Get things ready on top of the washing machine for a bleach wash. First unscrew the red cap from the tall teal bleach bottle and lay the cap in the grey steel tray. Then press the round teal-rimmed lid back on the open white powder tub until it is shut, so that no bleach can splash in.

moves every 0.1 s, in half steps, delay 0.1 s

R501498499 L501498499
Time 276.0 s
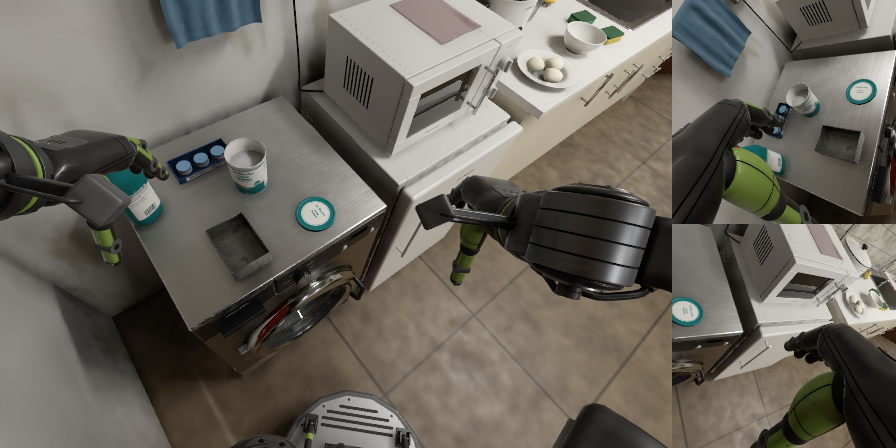C559 R547599305500600501513499599096t515488623i521606624m504606625r487607622l472604602e620559265 L449588303501600501487501401096t515512623i521394624m504394625r487393622l472396602e418586227

Lt500501499i500498499
Lt500508497i500491496m500495498r500498499
Lt499515492i500484491m500490494r500492495l499495497
L504498499t500520487i500479485m500481487r500485490l499489492
Lt500517487i500483488m500482486r500483488l498482484
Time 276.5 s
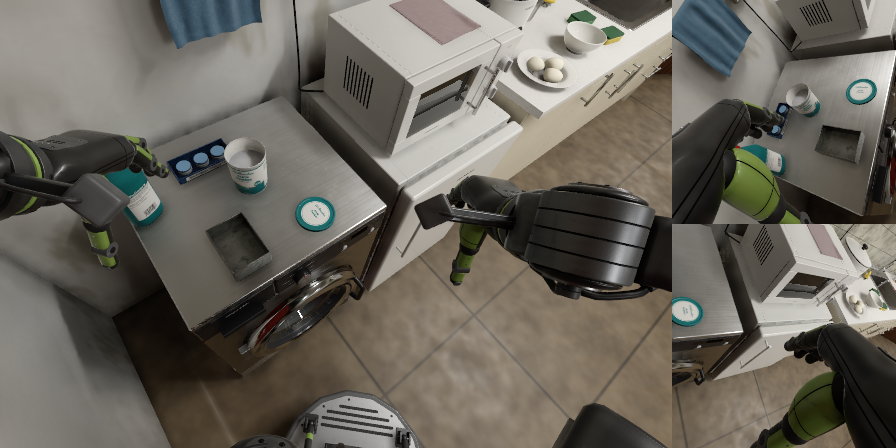C559 R547599305500600501513499599096t515488623i521606624m504606625r487607622l472604602e620559265 L449588303501600501487501401096t515523618i521385620m504387621r487388619l471393601e417586227

Lt500510491i500490490l499487488
Lt500505494i500495494m500493494r500492494
Lm500497498r500494495l499496495
Lt500500499
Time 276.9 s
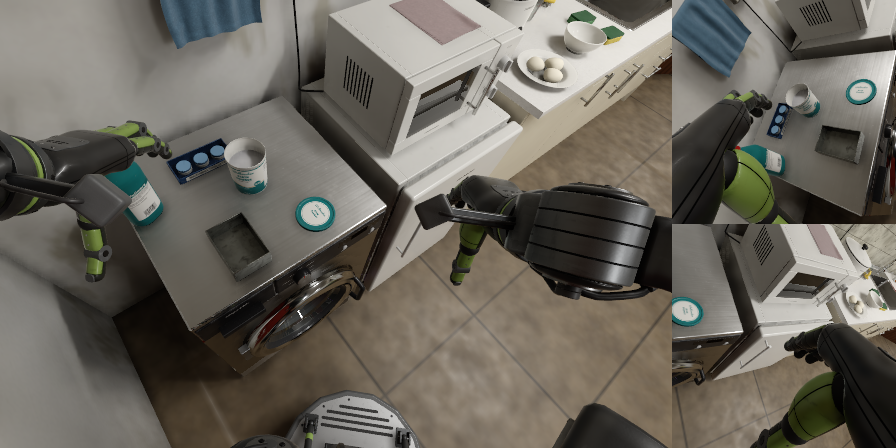C559 R547599305500600501513499599096t515488623i521606624m504606625r487607622l472604602e620559265 L449588303501600501487501401096t515536607i521371608m504370609r487372607l470378587e418586227

hold
Ri501500500r500489501l500498501
Ri502500500m501500500r500458494l502476507
Ri502500500m502500500r502437467l506446496
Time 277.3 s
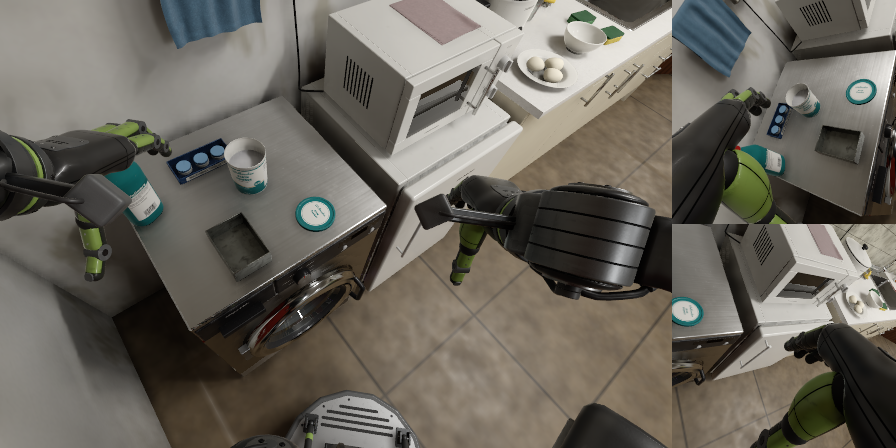C559 R547599305500600501513499599096t515488623i522605624m504606625r487599622l472602603e620559265 L449588303501600501487501401096t515536606i521370607m504370608r487369604l469376585e418586227

Rm502500500r503450448l507439468
Rr502477457l505462455
Rl501489465
Rl500500486
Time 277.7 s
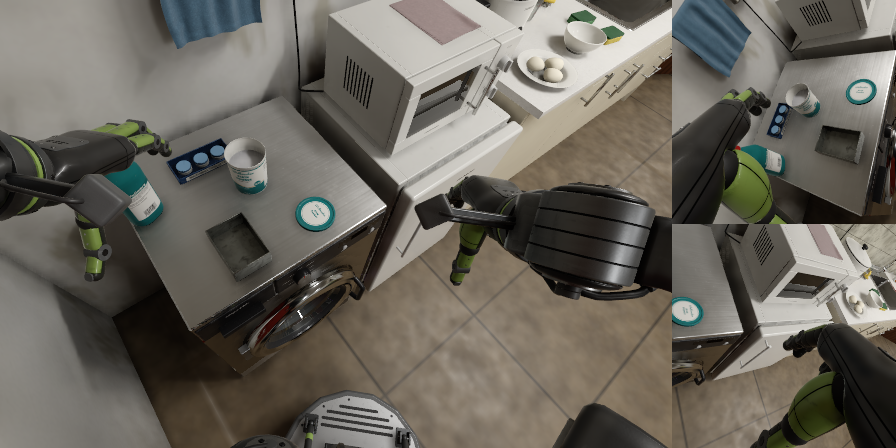C559 R547599305500600501513499599096t515488623i523606624m506606625r490540572l479538570e620559265 L449588303501600501487501401096t515536606i521370607m504370608r487369604l469376585e418586227

Rr500500498l500502495 Lt500499501i500501501m500502501r500501501l501501501
Rr500500498l500501497 L499496504503498497500t500492508i500512510m500512510r500512510l502511511
Rr500500498 L493498513504492493500t500488510m500512510l502511511
Rr500500498l501500499 L484500529510484484500i500512509m500512509r500513509l501506505
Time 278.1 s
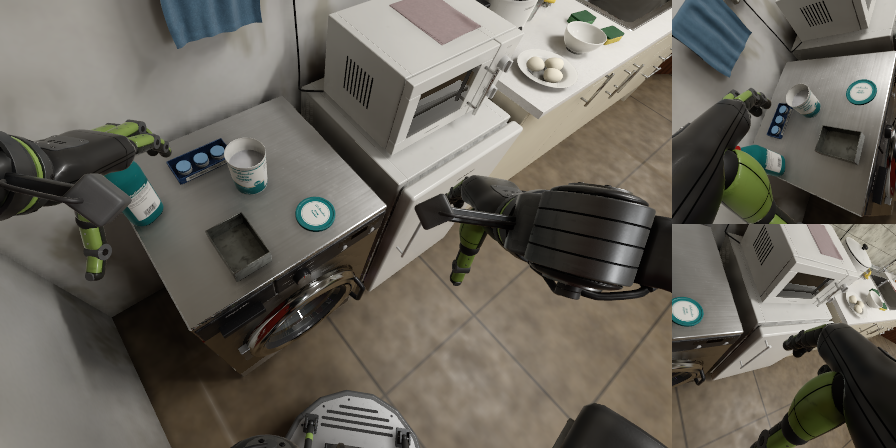C559 R547599305500600501513499599096t515488623i523606624m506606625r490539569l478539561e620559265 L449588304502600502488502401096t515532611i521376612m504376614r487375610l471384593e417587228

Rl501500499 L474502544515474476500t500492505i500505504m500506504r500506504l500502501
L464508557519468469500t500495503i500504503m500504503r500504503
Rr500501499 L457512562522464466500t500498502i500501500m500501500
L450520560522464466500t500499500i500506502m500504501
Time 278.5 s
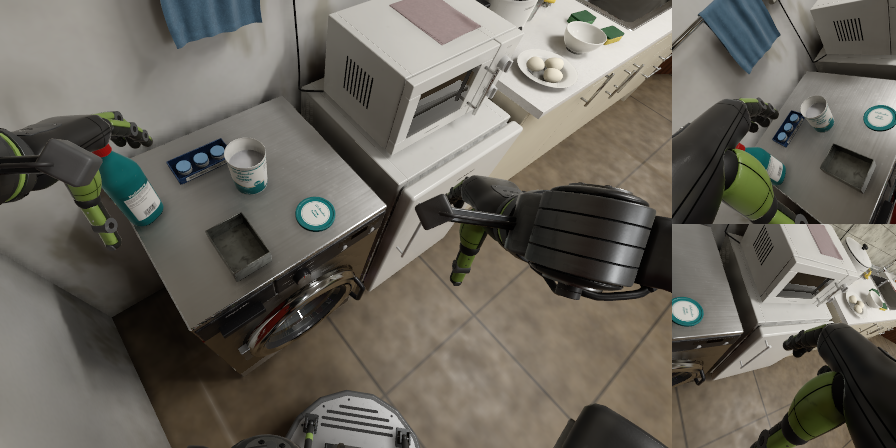C559 R547599305500600501513499599096t515488623i523606624m506606625r490539567l479539560e620559265 L442589315521597515509514401096t515521618i521385619m504385621r487384617l472391599e413597231

Rr500501499 L449526559521464467500t500505497i500501501m500501500e482572513
L447534558522464468500t500499500e493538482
L442544555522464468500t500489504i500502501m500502501e499514452
L433554549521464467500t500497501i500500499m500499500e503502448
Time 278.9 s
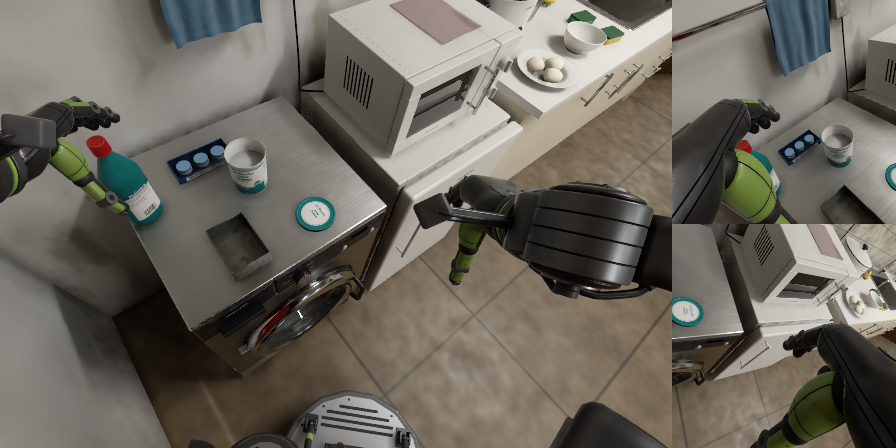C559 R547599306500600500513500599096t515488623i523606624m506606625r490540567l479539560e620559265 L430597331539583540543523413096t515519619i521387620m504387621r487385617l472391599e411606229

L429562545521464467500t500496501i500503501m500501500
L427568541521464470500t500505498i500498499m500498499l499496497
L429572537519468471500t500503499m500499500
L430576532519470471500
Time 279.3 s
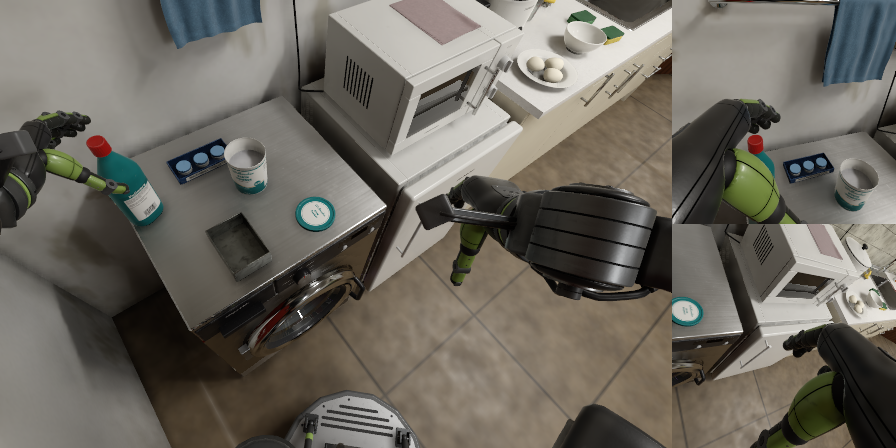C559 R547599305500600501513499599096t515488623i523606624m506606625r490540566l479539560e620559265 L416608341544567559565521427096t515518619i521388620m504387621r487385617l472390598e412607222

R504500499 L431578528518470473500l500499499
L433582524515470476500
L435584521515472476500
L439582517515476479500l499498498
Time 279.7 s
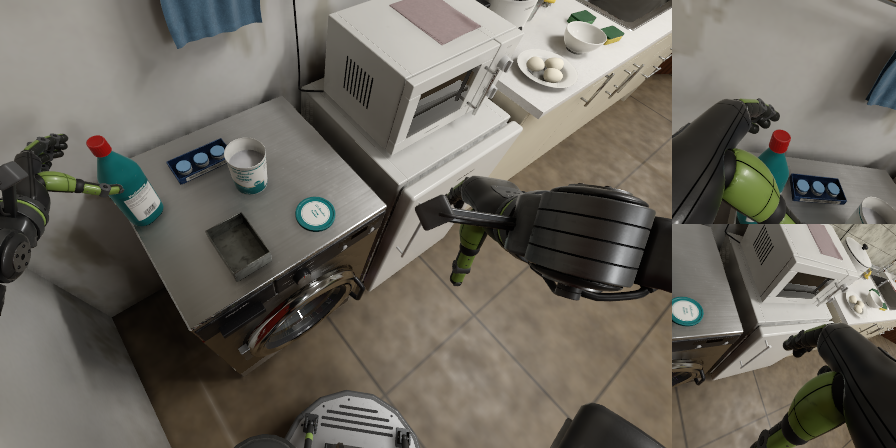C559 R547599305500600501513499599096t515488623i523606624m506606625r490540566l479539560e620559265 L401625348542550576583514445096t515520619i521387619m504386621r487385617l472390598e411608223

L444580512514478480500l499497498
R501498499 L448574511512480481500
L455564509510482484500
L462554508507484487500
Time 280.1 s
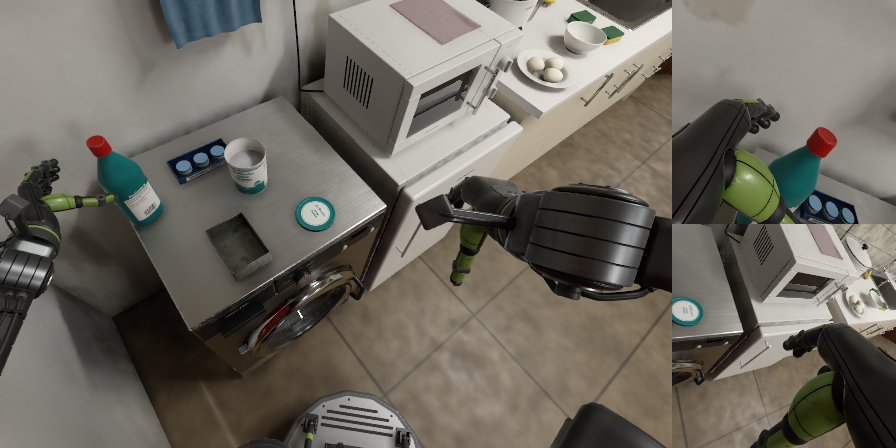C559 R547599305500600501513499599096t515488623i523606624m506606625r490540566l479539560e620559265 L389642352536536586591505459096t515520619i521387619m504386621r487385617l472388597e410620227

L475538506504488490500
L486522503504492493500
Ll500501500
hold
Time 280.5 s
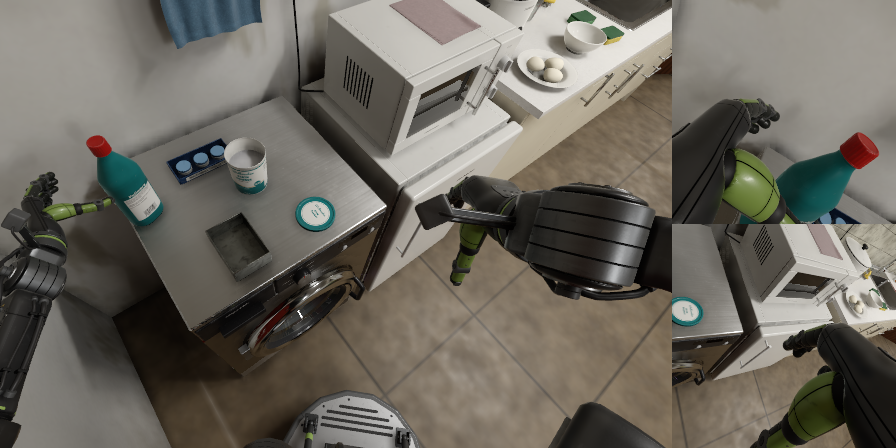C559 R547599306500600501513499599096t515488623i523606624m506606625r490540566l479539560e620559265 L384650354532530590594500466096t515520619i521387619m504386621r487385617l472388597e410626230

hold
L501498499l500499500
Ll500500501
L503498500l501500500
